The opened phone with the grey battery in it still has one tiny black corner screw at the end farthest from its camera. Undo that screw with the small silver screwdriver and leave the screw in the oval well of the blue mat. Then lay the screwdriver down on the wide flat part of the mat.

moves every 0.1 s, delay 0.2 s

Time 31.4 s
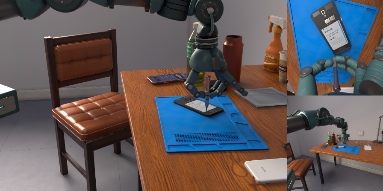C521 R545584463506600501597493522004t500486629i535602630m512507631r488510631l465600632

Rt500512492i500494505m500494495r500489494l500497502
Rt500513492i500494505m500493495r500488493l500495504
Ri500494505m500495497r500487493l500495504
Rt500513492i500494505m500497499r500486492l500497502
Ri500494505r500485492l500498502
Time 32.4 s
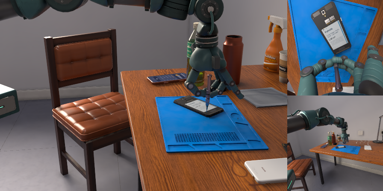C521 R545584463506600501597493522000t500489629i535589640m512500627r488512632l465586642

R499503499502499499500t500513491i500498501l500504498
R499503499i500501499
R500503501
hold
hold
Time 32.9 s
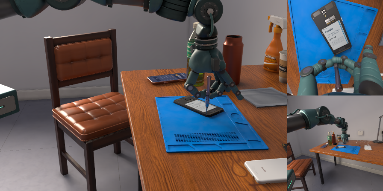C521 R545584462507600503597492523000t500489629i535584643m512500627r488512632l465588641

R499502500500488500500t500513492i500505497r500483491l500499500
R499502499500473500500
R498502498499458500500l500498501
R497502498499449499500l500495502
R497502498499444499500
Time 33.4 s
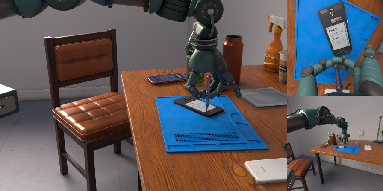C521 R545584462507600504589492544000t500489629i535587641m512500627r488512632l465587641

R498501496498444499500m500497498l500495503
R498501497498444499500l500494503
R499501498498445498500
R499501497497446498500r500482490l500498501
R500501498496448498500l500499500
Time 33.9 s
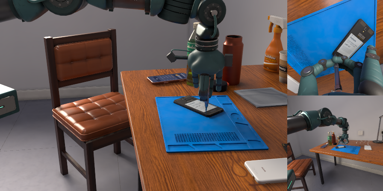C521 R543585461504600506516493598000t500489629i535589640m512500627r488512633l465580644

R500501498496449499500
R501501498496450499500
R501501498496451499500
R501501499496453499500
R501501499497459499500
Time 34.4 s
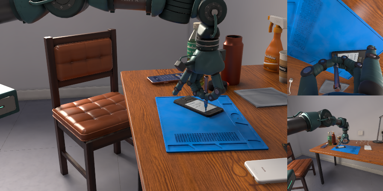C521 R543585460502600503434499575000t500489629i535589640m512500627r488512633l465578645

R501501499498468499500
R501498499498482499500
R501495500499493500500
R500495500
hold
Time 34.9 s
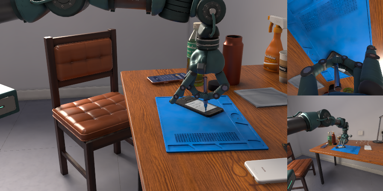C521 R544584460503600501404503529000t500489629i535589640m512500627r488512633l465578645

R500499500
hold
hold
R500500501501512500500
R500500501502524500500
R500500501503538500500
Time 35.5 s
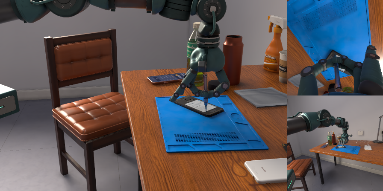C521 R544583459503600501404502529000t500489629i535589640m512500627r488512633l465578645

R500500501503546501500
R499500501503550501500
R499500501503551502500
R499499502503553501500
R500501502503555502500t500512492r500482488
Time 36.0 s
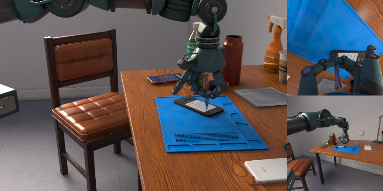C521 R544583460503600503440500580000t500489629i535589640m512500627r488512633l465578645

R500499503503556501500
R501501502503556502500
R501499503502556501500
R501501502501557501500
R502499503501557501500
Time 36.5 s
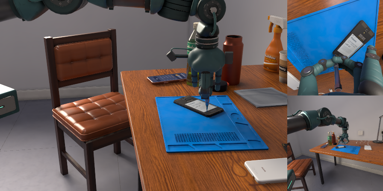C521 R544583461504600504529494596000t500489629i535589640m512500627r488512633l465578645

R502500502501557501500
R502500502501557500500
R502500501501556499500
R502500500501557499500
R503500500501556499500
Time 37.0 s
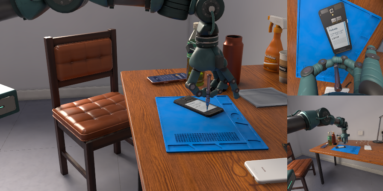C521 R545583462506600501596494529000t500489629i535589640m512500627r488512633l465578645

R502499500501556499500
R502500499501557498500
R501500499502557498500
R501500499503556498500
R500500497503556498500
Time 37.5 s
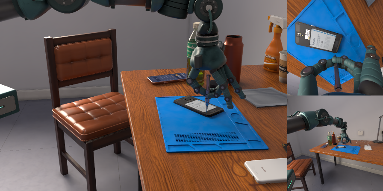C521 R546583462507600497577493437000t500489629i535589640m512500627r488512633l465578645

R500500497503556498500
R499501497504556498500
R499501497504556498500
R499500497504555499500
R499500499504554499500
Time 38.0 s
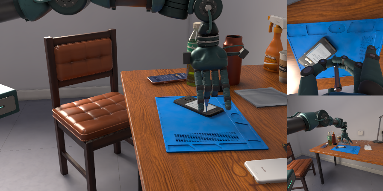C521 R546583461507600496491496400000t500489629i535589640m512500627r488512633l465578645

R498501498505552500500
R498500498505551500500
R499501498504544500500
R499500499502534500500
R499502499501520500500
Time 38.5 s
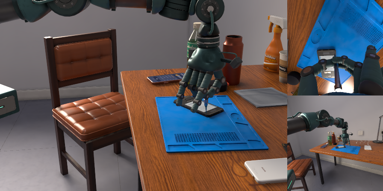C521 R545584460505600498415503447000t500489629i535589640m512500627r488512633l465578645

R499504500501508500500
R500503500
Rt500511493r500481487
hold
hold
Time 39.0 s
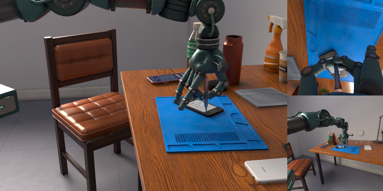C521 R545584460505600499403504477000t500489629i535589640m512500627r488512633l465578645

R500501501499489500500
R501501501498477500500
R501501502497464500500
R502501501496456500500
R502501502496452500500
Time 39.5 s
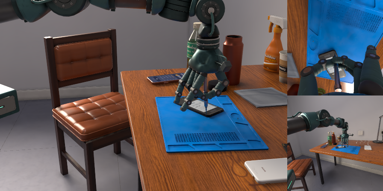C521 R545584460505600499407504464000t500489629i535589640m512500627r488512633l465578645

R502501502496451500500
R501501502496450501500
R501501502495449501500
R501501503496448501500
R500501503496448502500
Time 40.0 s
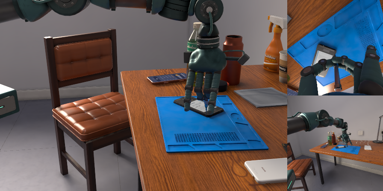C521 R546584461506600497461499408000t500489629i535589640m512500627r488512633l465578645

R500501502496448502500
R500501503497448502500
R499501502497448502500
R499501501498448502500
R499501501498447501500
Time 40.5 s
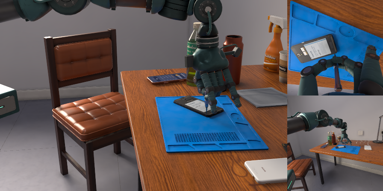C521 R546584462507600496548493412000t500489629i535589640m512500627r488512633l465578645

R499501500499449501500
R498501501499456501500
R499501500499465501500
R499501500500480501500
R500501500500492500500
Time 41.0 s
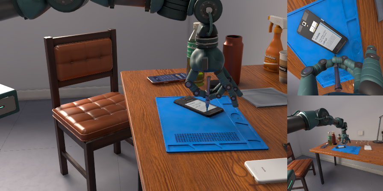C521 R545584462507600499598493480000t500489629i535589640m512500627r488512633l465578645

hold
R500501500
hold
R500499500
R500496500
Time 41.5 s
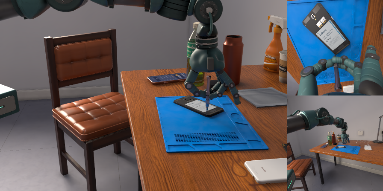C521 R545584463507600500600493498000t500489629i535589640m512500627r488512633l465578645

R500495500
hold
hold
hold
R500500500501500501500
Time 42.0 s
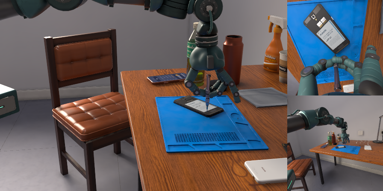C521 R545583463507600500600493498000t500489629i535589640m512500627r488512633l465578645

R499501500
R499503500
R499503501
R500503500
R500503500
Rt500511494r500481486
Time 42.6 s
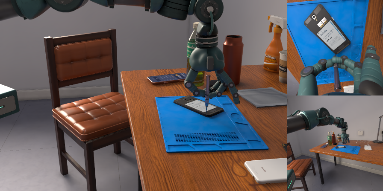C521 R545584463506600501600494498000t500489629i535589640m512500627r488512633l465578645

hold
hold
R499501500500488501500
R499501499500475501500
R499501498499462500500
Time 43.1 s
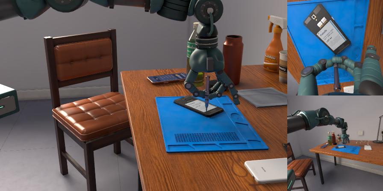C521 R545584463506600501600494498000t500489630i535589640m512500627r488511632l465578645

R498501498499453500500
R497501499499448500500
R498501498499448500500
R498501498499448500500
R499501497498448500500
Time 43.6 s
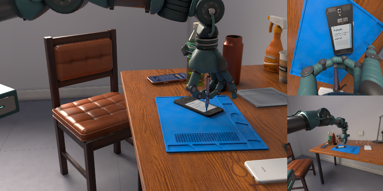C521 R544584462504600503581495559000t500489630i535589640m512500627r488511632l465578645

R499501497498449499500
R500501497498448499500
R500501496498449499500
R501501497498450499500
R501501498498451499500
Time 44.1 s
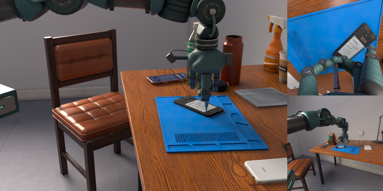C521 R543584461503600503505497600000t500489630i535589640m512500627r488511632l465578645

R501501498497452499500
R501501498497452499500
R502501499497453499500
R502501499497459499500
R501501500498468499500
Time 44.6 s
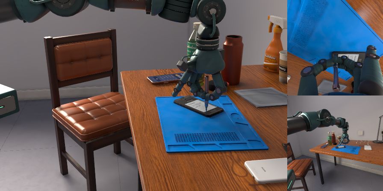C521 R544584460503600501428501570000t500489630i535589640m512500627r488511632l465578645

R501501500499482499500
R501501500499493500500
hold
hold
hold
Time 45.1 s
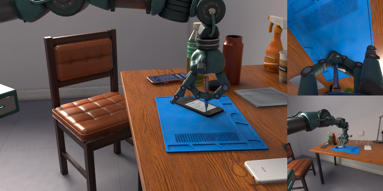C521 R544584459504600500405504530000t500489630i535589640m512500627r488511632l465578645

R500497500
R500495500
R500495500
R500497501
hold
